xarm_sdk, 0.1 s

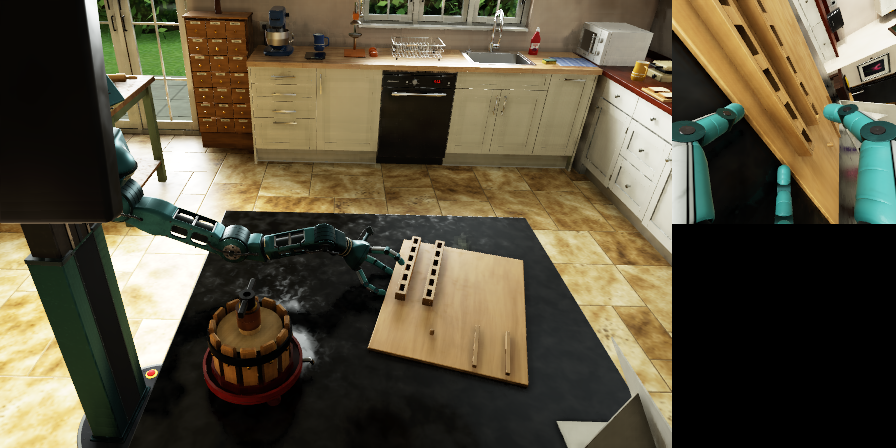R 856 36 39, 88 -21 -43, 1 -89 45, 104, tips 0 -60 153, 52 30 152, -53 31 153. Base. Camera 754 -1160 952, -5 85 -53, 100 7 2
arm.set_servo_cartesian([855.5, 36.3, 39.4, 133.9, -51.4, 39.6])
arm.set_gripper_position(600)
arm.move_thumb(0.0, -60.2, 152.7)
arm.move_index(51.7, 29.9, 152.3)
arm.move_middle(-53.2, 30.7, 152.6)
base.move(0.0, 0.0, 0.0)

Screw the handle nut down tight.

arm.set_servo_cartesian([874.7, 30.0, 39.1, 128.3, -53.9, 44.0])
arm.set_gripper_position(585)
arm.move_thumb(0.0, -57.7, 153.0)
arm.move_index(52.1, 29.9, 152.3)
arm.move_middle(-52.1, 29.9, 152.8)
base.move(-0.1, 0.0, 0.0)
